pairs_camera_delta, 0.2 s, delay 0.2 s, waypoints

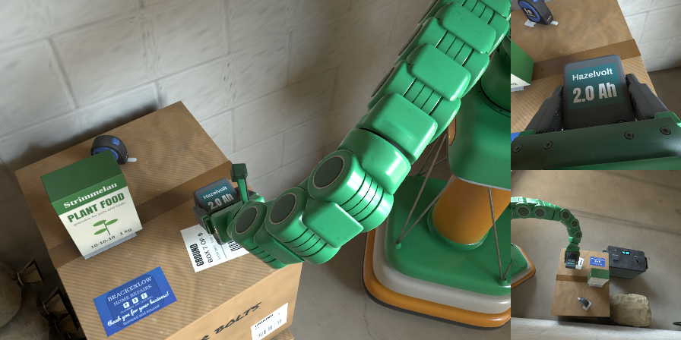R -68 67 913, -40 -16 90, 86 -39 32, 80. Camera 1608, 0 -62 -79

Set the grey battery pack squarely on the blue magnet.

position x=-20 y=+16 z=-12 rotation rx=+0.0 ry=-3.8 rz=-4.9 grip=-7
